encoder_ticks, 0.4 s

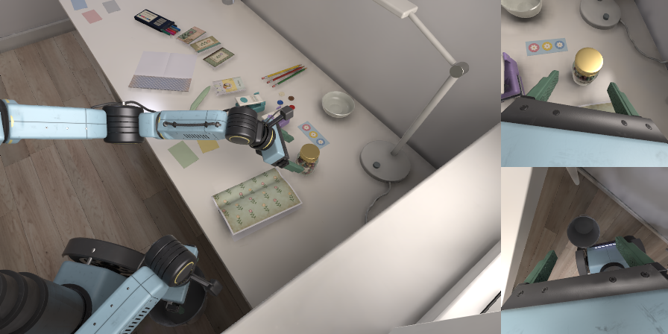R joints 59 -14 -68 54 -131 94 -118, 449 120 -9, 0 0 -100, 0 -100 0, 110. L joints 44 36 -19 68 22 -64 24, 655 486 84, 66 26 -70, 36 -93 -1, 92. Torso joints 188. Camera 597 0 758, -6 53 -85, 98 18 4
2720,1883,1271,2668,553,3115,700,110,2544,2456,1837,2826,2299,1323,2324,92,188

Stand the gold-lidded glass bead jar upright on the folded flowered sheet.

2720,1883,1271,2668,553,3115,700,110,2648,2384,1812,2550,2294,1485,2245,92,188
